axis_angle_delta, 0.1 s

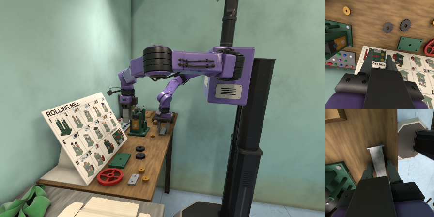R 356 -111 14, 0 0 -100, -100 1 0, 43. L 509 130 153, 0 0 -100, 2 100 0, 39. Base. Camera 214 1000 452, 13 -96 -25, -99 -15 4

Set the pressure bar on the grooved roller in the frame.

right position: 0.0 0.0 0.0; gripper: 1.6
left position: 0.0 0.0 0.0
base: 0.0 0.0 0.0
